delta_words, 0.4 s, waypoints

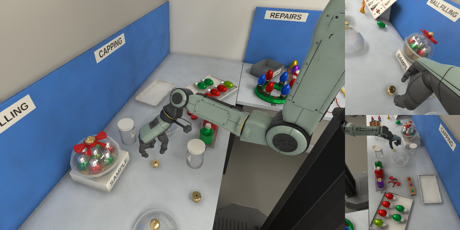R -83 647 535, 0 100 0, -96 1 -27, 28, tips 19 24 149, 20 88 150, 8 53 90, -13 48 80. Base. Camera 713, -1 64 77, 100 1 0

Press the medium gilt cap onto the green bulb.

R right 1 down 19 near 4 tipaway 0 close 1t500500500i500500500m500500499r500500500 B500500500
